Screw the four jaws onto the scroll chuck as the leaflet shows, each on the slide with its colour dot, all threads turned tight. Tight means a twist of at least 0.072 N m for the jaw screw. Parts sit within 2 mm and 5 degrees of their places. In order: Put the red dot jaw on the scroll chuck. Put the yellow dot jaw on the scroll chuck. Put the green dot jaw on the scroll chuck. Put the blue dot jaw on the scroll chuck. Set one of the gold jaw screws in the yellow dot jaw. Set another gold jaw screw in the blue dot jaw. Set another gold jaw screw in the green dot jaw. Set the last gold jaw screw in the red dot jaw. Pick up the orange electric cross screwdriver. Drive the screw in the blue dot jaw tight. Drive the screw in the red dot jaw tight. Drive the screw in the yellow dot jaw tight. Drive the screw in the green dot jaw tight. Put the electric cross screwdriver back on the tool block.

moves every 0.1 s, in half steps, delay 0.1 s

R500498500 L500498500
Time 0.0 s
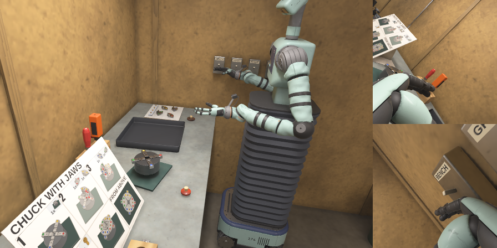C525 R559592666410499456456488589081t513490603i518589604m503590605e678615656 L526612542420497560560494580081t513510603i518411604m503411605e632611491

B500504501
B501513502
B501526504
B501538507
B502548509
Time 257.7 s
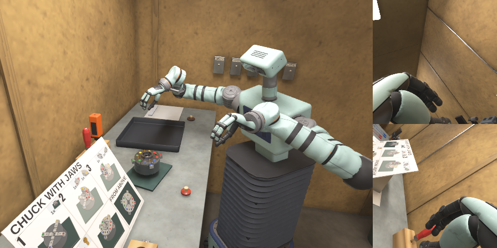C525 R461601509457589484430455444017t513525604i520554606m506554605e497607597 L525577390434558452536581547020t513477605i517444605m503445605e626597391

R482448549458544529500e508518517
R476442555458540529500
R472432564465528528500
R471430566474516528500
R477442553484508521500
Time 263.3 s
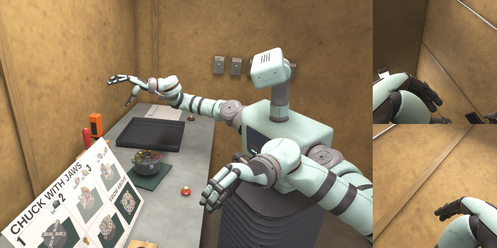C525 R441577471423558473441419497081t512489603i518588605m503589606e495607550 L516577330434558452536581547020t513477605i517444605m503445605e617596331

hold
hold
hold
R490504514501500496500t501501500i500499500m500499499
R473512528504500488500t500505502i500495501m500495500
R451522548508502474500t500507502i500495501
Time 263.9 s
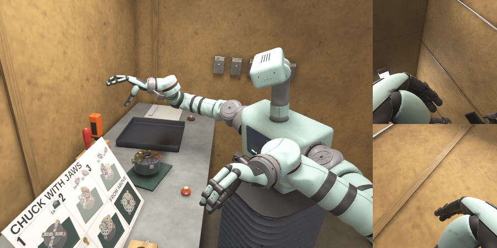C525 R438579474426562474437422495081t513491604i518585606m503588605e496606552 L516577330434558452536581547020t513477605i517444605m503445605e617596331

R435530564510504459500t500508501i500498500m500495500
R431532567512508448500i500501499m500495500
R432530562513512439500m500496500
R433528558513514437500i500503498m500497500
R433530558514516439500i500504498m500498500
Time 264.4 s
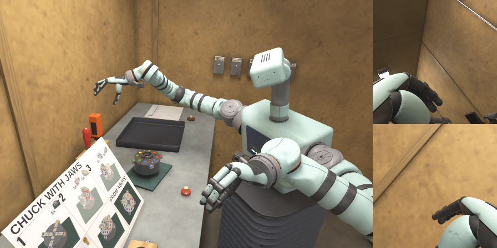C525 R419590491464593488407464495069t513499605i517579607m503581605e494599548 L516577330434558452536581547020t513477605i517444605m503445605e617597331

R426536564515520444500t500504501i500506499
R424542569515520455500t500516501i500498501m500495500
R437556563510516473500t500499500i500502499m500499500
R454566551505512490500t500496499
R475560532i500501499m500502500
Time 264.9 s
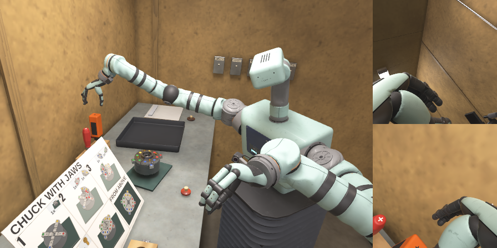C525 R401605508499600499400499508064t513503605i517581606m503578605e487595531 L516577330434558452536580547020t513477605i517444605m503445605e617596331

R491546511i500499499
R501522504503502501500
hold
R504498499
hold
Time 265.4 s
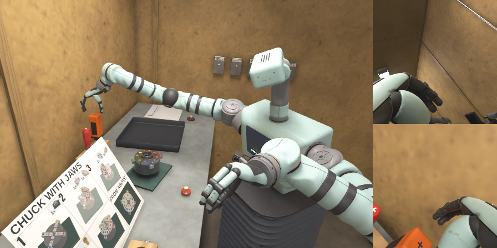C525 R400611510498600500400498509068t513499604i517579605m503579605e487598532 L516577330434558452536581547020t513477605i517444605m503445605e617596331

hold
hold
R504496499
hold
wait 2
R507510502498504501500
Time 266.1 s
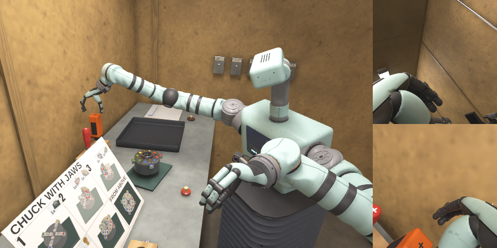C525 R400611509498600500400498509068t513499604i517579605m503579605e487598532 L516577330434558452536581547020t513477605i517444605m503445605e617596331

R508528504498506501500
R505544503500504500500
R503556501
R503556501
R504548501
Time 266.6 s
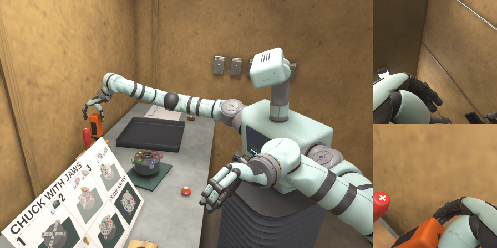C525 R400625510498600500401498512068t513499604i517579605m503579605e488606537 L516577330434558452536581547020t513477605i517444605m503445605e617596331

R504534501
R504520501
R503508501
R503500501
hold
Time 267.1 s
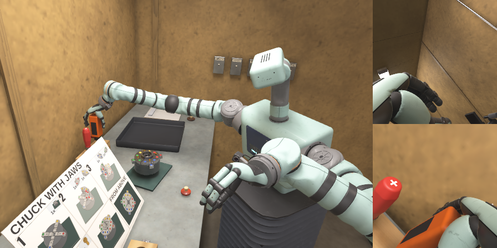C525 R401630510498600500401498512068t513499604i517579605m503579605e489608538 L516577330434558452536581547020t513477605i517444605m503445605e617596331

hold
Ri500498500m500497500
Ri500496500m500495500
Ri500496500
Ri500496500m500495500
Ri500496500m500495500
Ri500496500m500495500
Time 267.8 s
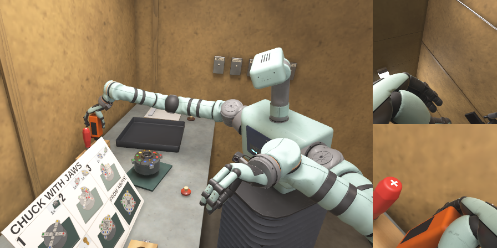C525 R401630510498600500401498512063t513499604i517575605m503574605e489608538 L516577330434558452536581547020t513477605i517444605m503445605e617596331

Ri501495500m500495500
Ri501495500m500495500
Ri500495500m500495500
Ri500495500m500495500
Ri500495500m500495500
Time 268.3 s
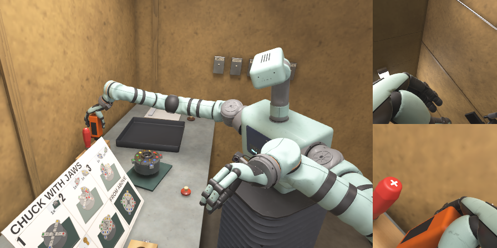C525 R401630510498600500401498512055t513499604i518568605m503566605e489608538 L516577330434558452536581547020t513477605i517444605m503445605e617596331

Ri500495500m500495500
Ri500495500m500495500
Ri500495500m500495500
Ri500495500m500499500
Rt500502501i500499500m500499500
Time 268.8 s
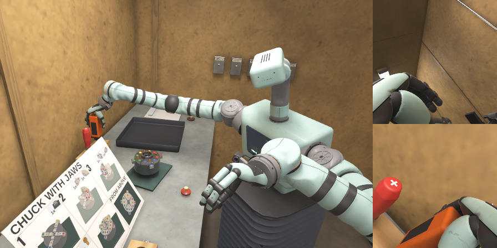C525 R400630510498600500401498512049t513499604i518561606m503560606e489608538 L516577330434558452536581547020t513477605i517444605m503445605e617596331

Rt501519501i499490498m500494498
Rt502536496i499480493m500488495
Rt503545490i499472489m501484493
Rt502534491i499471488m501482493
R504496501t502537487i499466485m501477491
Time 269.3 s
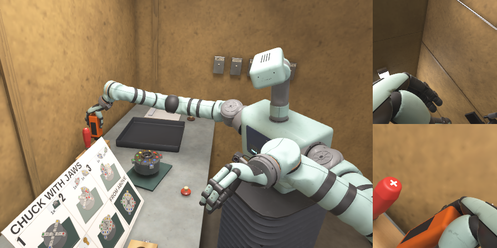C525 R400630510498600500401498512036t513511605i519560605m504560605e489608539 L516577330434558452536581547020t513477605i517444605m503445605e617596331

R503482501
R503464501m500477491
R504442501
R506428500t503540487i498469486m501480492
R506426498
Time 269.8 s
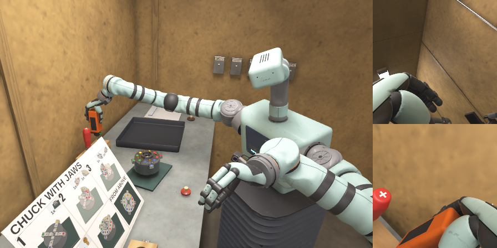C525 R400620510498600500401498512035t514509605i518557605m502557606e488604536 L516577331434558452536581547020t513477605i517444605m503445605e617596331

R506426498
R508420493499494498500
R515414482502484499500
R536436455502470499500
R555466425500456500500e503502508
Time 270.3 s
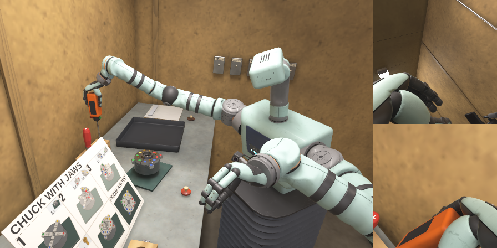C525 R404601505498600500400498499035t513508605i518556606m501556606e487595531 L516577330434558452536581547020t513477605i517444605m503445605e617596331

R561484417500446500500
R558492422501440497500
R554496427499438496500t502542487i498471486
R552496428499436496500
R557496422499436498500
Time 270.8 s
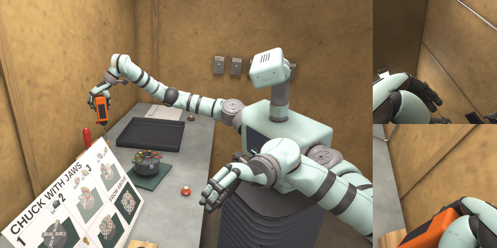C525 R419599484499600500416499446035t513508605i518556606m501556606e487598532 L516577330434558452536581547020t513477605i517444605m503445605e617596331

R559494417499438498500
R561494417499448498500
R558494420499460498500
R547496438499474498500
R531496460499486498500
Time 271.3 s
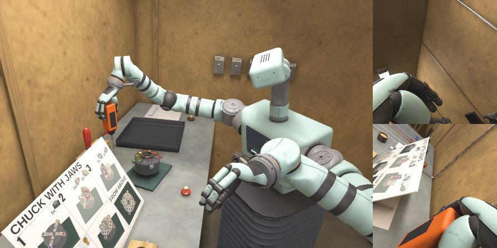C525 R433599463499600501447500415035t513508605i518556606m501556606e485600524 L516577330434558452536581547020t513477605i517444605m503445605e617596331

R517496482
R507496496497498499500t501542487i498471486m503481491
hold
R503496501
B499500499
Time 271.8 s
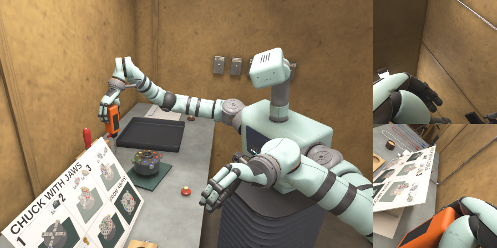C525 R435599460500600499449499414035t511508604i519556606m506556606e485600523 L516577330434558452536581547020t513477605i517444605m503445605e617596331

B494497489
B485493472
R506492511500500500500 B477489457
Rt505542487m498481491 B472487448
B472486448
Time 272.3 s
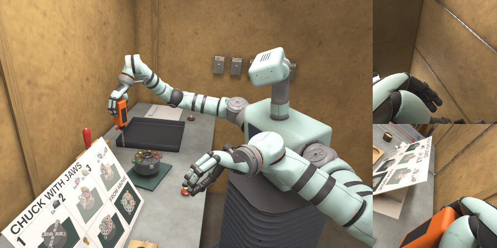C525 R442599489500600500439500421035t511508604i519556606m506557607e498600547 L506577351429558460541581542020t513477605i517444605m503445605e607596339

B476488456
B485493472
hold
hold
Rt506542487
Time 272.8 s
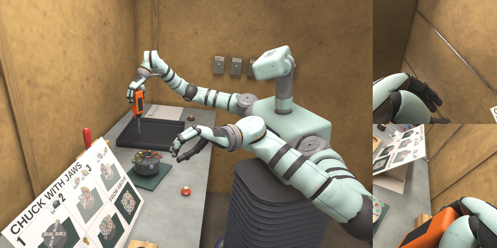C525 R448599510500600500432500426035t512508604i518556606m504557606e510600561 L500578366426558466545580539020t513477605i517444605m503445605e599597346

hold
hold
hold
hold
hold
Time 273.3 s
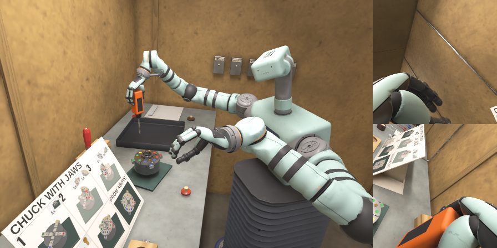C525 R449599511500600500432500426035t514508605i518556606m504556606e510600562 L501577367425558466545581539020t513477605i517444605m503445605e599596346

hold
hold
E506502
E527509
E558520
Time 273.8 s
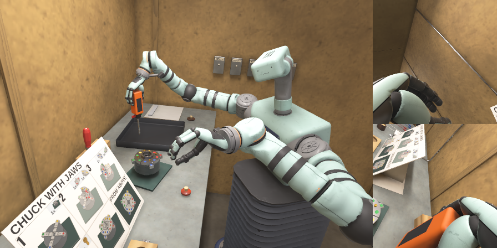C525 R449599510500600500432500426035t514508605i518556606m504556606e510600562 L501577366425558466545581539020t513477605i517444605m503445605e599596346

E589532
E607538
E607538
E588531
E555520
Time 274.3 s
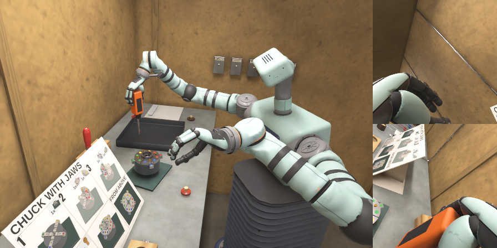C525 R448599510500600500432500426035t514508605i518556606m504556606e510600562 L500577366426558466545581539020t513477605i517444605m503445605e599596346

hold
hold
hold
hold
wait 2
R512494485
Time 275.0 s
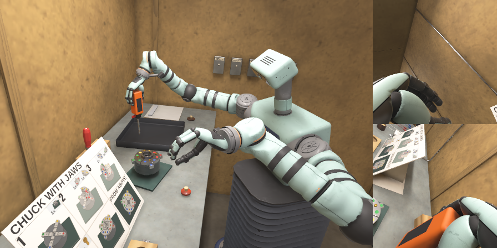C525 R448599510500600500432500426035t514508605i518556606m504556606e510600562 L500577366426558466545581539020t513477605i517444605m503445605e599596346

R520492468
R528488451498500502500
R534486438
R538486432498498502500
R539486430496498503500
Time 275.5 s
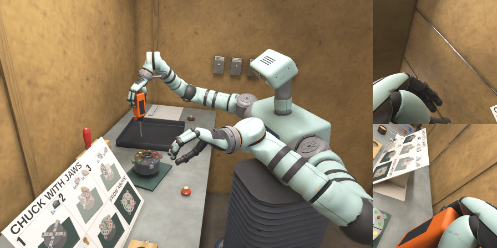C525 R455598498499600499432499426035t514508605i518556606m504556606e508599558 L500577366426558466545581539020t513477605i517444605m503445605e599596346

R539488430496500503500
R538488432496500503500
R538486432496500503500e489502458
R538490432e489502456
R533508442498498502500t502542486m500481490
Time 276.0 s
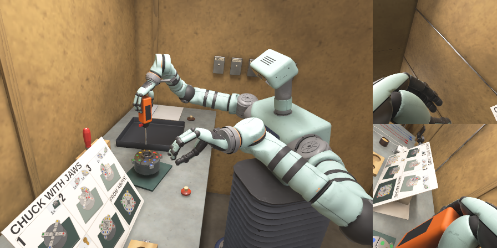C525 R465596478496600495433494426035t514508605i518556606m504556606e506598549 L500577366426558466545581539020t513477605i517444605m503445605e599597346

R525522457
R515528478498500500500
R509528493
R504516500
hold
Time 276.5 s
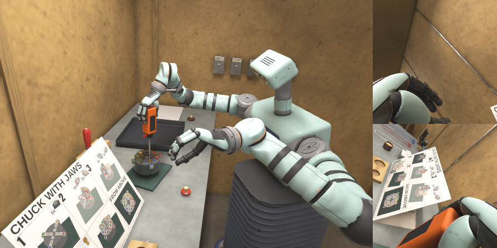C525 R469603469495600495433493426035t514508604i518556606m502556606e505603547 L500577366426558466545580539020t513477605i517444605m503445605e599597346

hold
hold
hold
R503496504
R503496506
hold
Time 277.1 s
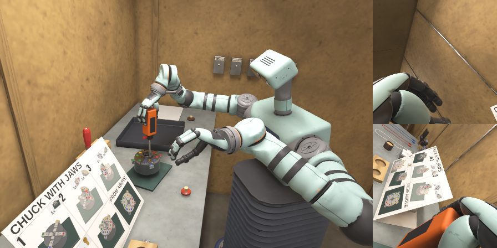C525 R469603469495600494433493426035t514508604i518556606m502556606e505603547 L500577366426558466545580539020t513477605i517444605m503445605e599597346

R502494502
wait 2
R502500500
R502506500t501542487m502481490
R502506500
R502504500
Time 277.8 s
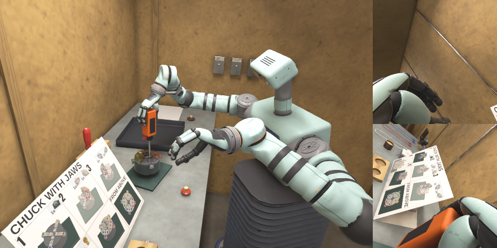C525 R469605469495600494433493426035t513508604i518556606m502556606e505604547 L500577366426558466545580539020t513477605i517444605m503445605e599597346

R504500502
hold
hold
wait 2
R502494502
R502492502
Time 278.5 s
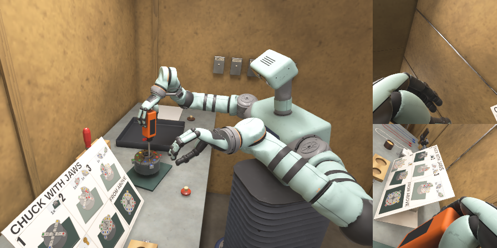C525 R469606469495600494433493426035t512508604i518556606m502556606e505605547 L500577366426558466545580539020t513477605i517444605m503445605e599597346

R504490500
R508492499
R508498499
R504502500
hold
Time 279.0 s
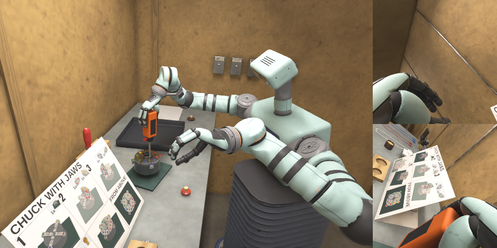C525 R469606469495600494433493426035t512508604i518556606m502556606e505605547 L501577366426558466545581539020t513477605i517444605m503445605e599597346

hold
hold
R502500502
R502504502
R502508502
hold
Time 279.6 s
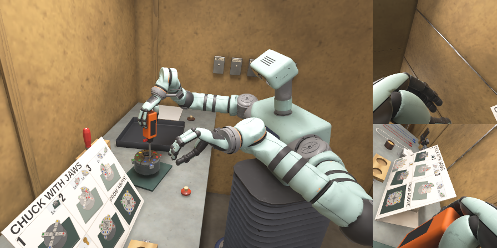C525 R470606469495600494433493426035t512508604i518556606m502556606e505605547 L501577366425558466545581539020t513477605i517444605m503445605e599597346

hold
R500508502
hold
hold
hold
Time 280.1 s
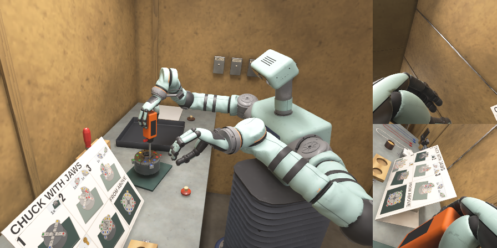C525 R470607469495600494433493426035t512508604i518556606m502556606e505605547 L501577366425558466545581539020t513477605i517444605m503445605e599597346

R500506502500502500500
hold
hold
hold
hold
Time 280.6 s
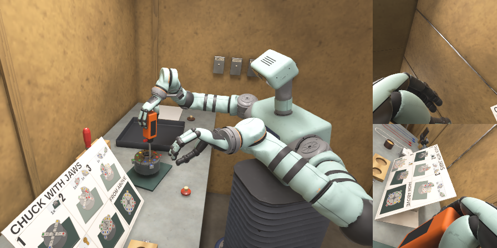C525 R470607469495600494432493427035t512508604i518556606m502556606e505605547 L501577366425558466545581539020t513477605i517444605m503445605e599597346

R500506502
hold
hold
hold
R500508502
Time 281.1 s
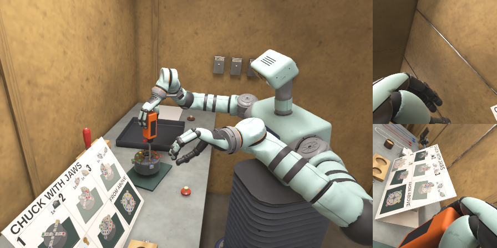C525 R470607469495600494432493427035t512508604i518556606m502556606e505605547 L501577366425558466545581539020t513477605i517444605m503445605e599597346

hold
hold
R500506502
hold
hold
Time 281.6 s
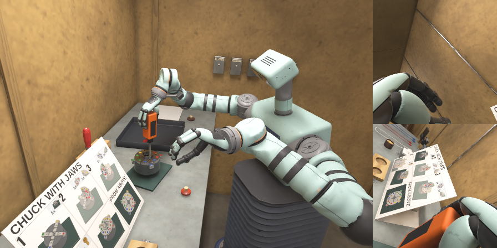C525 R469607468495600494432493427035t512508604i518556606m502556606e505605547 L501577366425558466545581539020t513477605i517444605m503445605e599597346

Rt504542487i499471486m502480490
R502508504
R502506504500502500500
R500506502
hold
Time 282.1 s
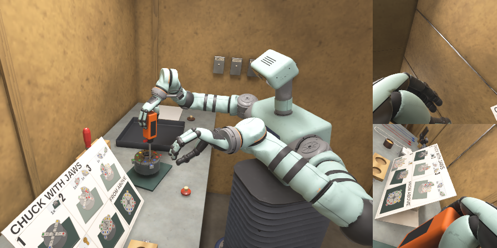C525 R470607469495600494432493427035t512508604i517556606m504556606e505605547 L501577366425558466545581539020t513477605i517444605m503445605e599597346

hold
R502508502
hold
R500506502
hold
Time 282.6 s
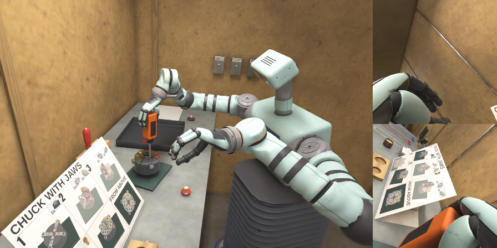C525 R470607469495600494432493427035t512508604i517556606m504556606e505605547 L501577366425558466545581539020t513477605i517444605m503445605e599597346

hold
R502508502
hold
hold
R500506502
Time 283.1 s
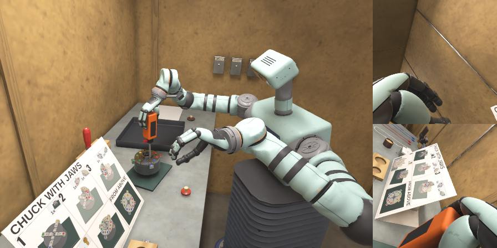C525 R470607469495600494432493427035t512508604i517556606m504556606e505605547 L501577366425558466545581539020t513477605i517444605m503445605e599597346

hold
hold
R502508502
R502508502500502502500
hold
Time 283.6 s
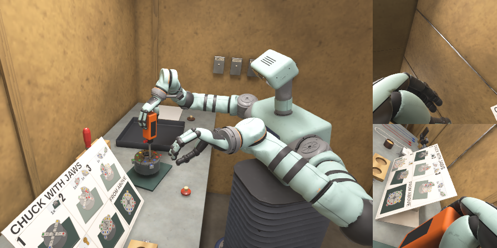C525 R470607468495600494432492427035t510508604i517556606m505557606e505606548 L501577366425558466545581539020t513477605i517444605m503445605e599597346

R500496502500500500500
Rt509541487
hold
Rt513541487
hold
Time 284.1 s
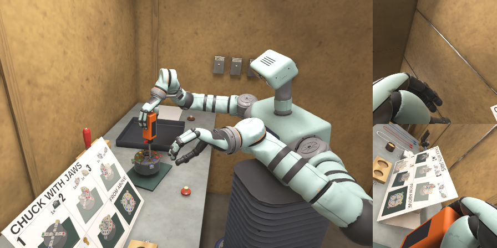C525 R470607468497600492433492426035t507509604i518555606m505558606e505606548 L501577366425558466545581539020t513477605i517444605m503445605e599597346

R501496506504500502500
R501496506504488502500t514542487
R501496506502476504500
R503496504502468504500
R505494505500468500500
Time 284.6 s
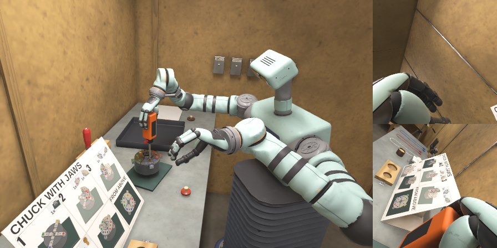C525 R470607469497600493448492415035t513508604i517556606m504556606e505608547 L500577366426558466545581539020t513477605i517444605m503445605e599597346

R506494503500472500500
R506492501500478500500
R506486501500486498500
R506482501
R504480500500502498500
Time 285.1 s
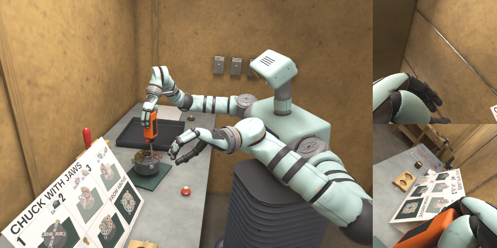C525 R470606469498600493464493407035t520508604i516556606m504554606e505607546 L500577366425558466545581539020t513477605i517444605m503445605e599596346

R504476504500506500500t499543487m500483491
R504480515500510500500
R507488525500518500500t496543487
R510488533500530500500
R511486540498538500500
